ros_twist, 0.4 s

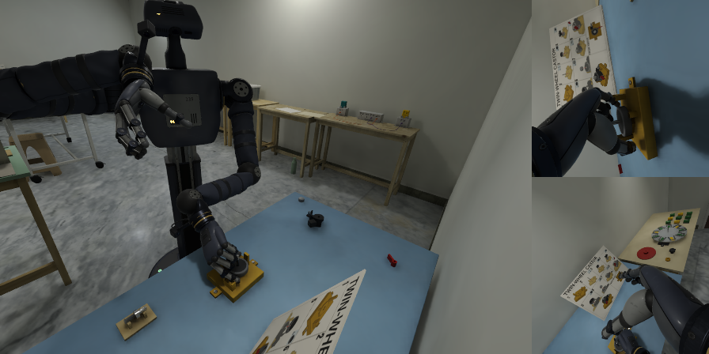R 561 -86 415, 56 58 -60, 65 -75 -11, 96, tips 15 -12 123, 21 106 124, 4 106 125, -13 107 122, -28 104 102. L 586 45 39, 28 70 -66, -93 36 0, 52, tips 15 -1 124, 15 -93 126, 6 -43 71, -10 -40 61, -21 -39 55. Base. Camera 1045 -106 549, -81 40 -44, 42 91 5

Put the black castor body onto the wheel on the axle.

right_twist: {linear: {x: 0.000, y: 0.000, z: 0.000}, angular: {x: 0.00, y: 0.00, z: 0.00}}
right_gripper: {position: 0.096}
right_thumb: {thumb_x: 0.000, thumb_y: 0.000, thumb_z: 0.000}
right_index: {index_x: 0.000, index_y: 0.000, index_z: 0.000}
right_middle: {middle_x: 0.000, middle_y: 0.000, middle_z: 0.000}
right_ring: {ring_x: 0.000, ring_y: 0.000, ring_z: 0.000}
right_little: {little_x: 0.000, little_y: 0.000, little_z: 0.000}
left_twist: {linear: {x: 0.000, y: 0.000, z: 0.015}, angular: {x: 0.00, y: 0.00, z: 0.00}}
left_gripper: {position: 0.052}
left_thumb: {thumb_x: 0.000, thumb_y: 0.000, thumb_z: 0.000}
left_index: {index_x: 0.000, index_y: 0.000, index_z: 0.000}
left_middle: {middle_x: 0.000, middle_y: 0.000, middle_z: 0.007}
left_ring: {ring_x: 0.001, ring_y: 0.000, ring_z: 0.003}
left_little: {little_x: -0.001, little_y: 0.001, little_z: 0.003}
cmd_vel: {linear: {x: 0.000, y: 0.000}, angular: {z: 0.000}}
